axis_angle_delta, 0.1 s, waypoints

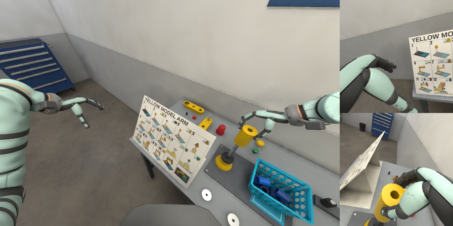R 373 -280 291, -21 35 -91, 87 50 0, 43, tips 13 11 104, 20 66 106, 5 67 105. L 419 308 310, -3 -42 -91, -100 9 0, 81, tips 13 10 103, 18 -89 104, 3 -90 105. Base. Head 2 40. Camera 114 2 631, 72 2 -70, 3 -100 0

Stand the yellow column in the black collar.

right position: -0.1 0.2 -2.3; rotation: 0.95 0.25 -0.20 0.8; gripper: 2.7; thumb: 0.1 1.7 -0.2; index: -0.1 -0.9 -0.1; middle: 0.0 -0.8 -0.2
left position: 0.0 0.0 0.0; rotation: 0.67 -0.74 0.04 0.2; index: 0.0 0.0 0.0
base: 0.0 0.0 0.0
